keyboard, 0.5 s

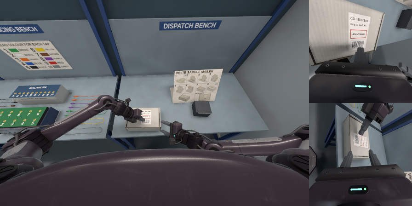R 52 605 207, -64 54 54, 0 -70 71, 50. L -81 662 276, 53 85 4, 85 -53 0, 0. Base. Camera 790, 0 85 53, 100 0 0

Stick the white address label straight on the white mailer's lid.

R> d37 r32 s17 L> a71 r76 s4 z50
